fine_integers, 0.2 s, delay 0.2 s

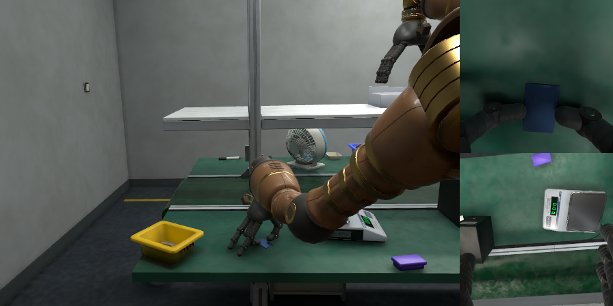R 665 41 486, 0 0 -100, 0 100 0, 126, tips 0 -75 145, 23 74 147, 0 74 147, -23 74 147. L 630 449 0, 0 1 -100, 57 -82 -1, 26, tips 0 27 129, 23 -101 130, 0 -17 131, -23 -99 132. Camera -340 493 495, 98 5 -21, 5 -100 -2
66493,4085,48629,4,-31411,2,12610,0,-7531,14509,2303,7362,14674,0,7362,14674,-2303,7362,14674,63037,44881,49,-29877,-9364,12,2639,0,2673,12881,2303,-10128,13033,0,-1736,13077,-2303,-9907,13236

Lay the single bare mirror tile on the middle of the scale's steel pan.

66503,4128,48620,5,-31413,4,12610,0,-7528,14510,2303,7360,14675,0,7360,14675,-2303,7360,14675,63039,44897,1115,-29867,-9365,24,1155,0,2073,12781,2303,-9149,13838,0,-1136,12777,-2303,-8938,13946
